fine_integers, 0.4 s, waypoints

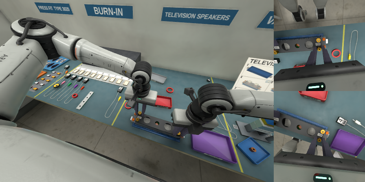R 338 -116 59, 0 0 -100, 19 -98 0, 23. L 384 84 60, 0 0 -100, -4 100 0, 23. Base. Camera 145 24 500, 64 21 -74, 31 -95 0
33781,-11570,5915,31265,2949,19,2301,38386,8364,5994,-575,31401,40,2293,0,0,0

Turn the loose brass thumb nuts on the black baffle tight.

33851,-11538,5925,26827,16330,27,2301,38369,8418,5958,-14159,28028,-44,2293,17,-16,-1
